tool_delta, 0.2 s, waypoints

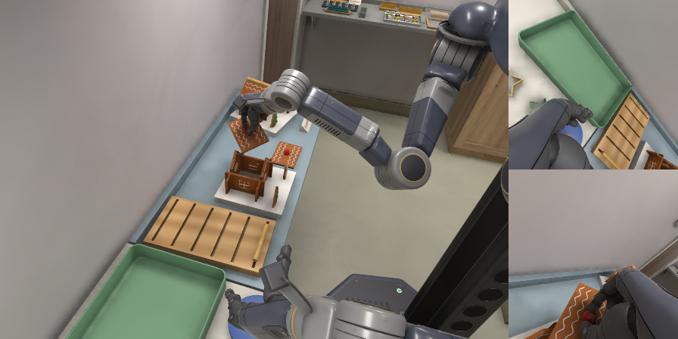R 10 554 807, -12 98 13, -42 -17 89, 5, tips 16 31 124, 16 60 126, 7 44 66, -10 42 59, -21 40 54. L 32 498 316, -4 37 93, 69 -66 29, 96, tips 15 12 123, 21 -106 124, 4 -106 125, -13 -107 122, -28 -104 102. Base. Camera 722, 3 66 75, 100 -5 0

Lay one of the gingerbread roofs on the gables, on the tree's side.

R515476495501495483495t500505499i501495499m500500500r500500499l500500500 L500500500 B500500500
